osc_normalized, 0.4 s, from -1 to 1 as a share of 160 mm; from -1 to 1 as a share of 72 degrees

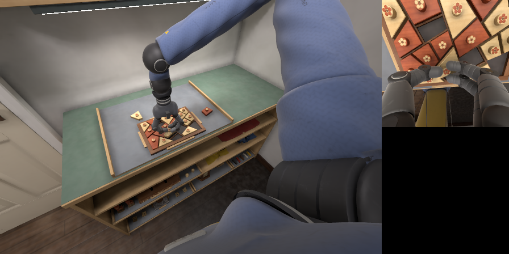R 608 -206 885, -1 -1 -100, -15 -99 1, 6, tips 0 -16 158, 15 10 160, -15 14 160. Base. Camera 125 -47 1434, 59 -35 -73, -51 -86 0

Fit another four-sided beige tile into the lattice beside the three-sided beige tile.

[0.004, -0.008, -0.062, -0.034, 0.043, 0.006, 0.97, 0.000, 0.000, 0.000, 0.000, 0.000, 0.000, 0.000, 0.000, 0.000, 0.000, 0.000, 0.000]
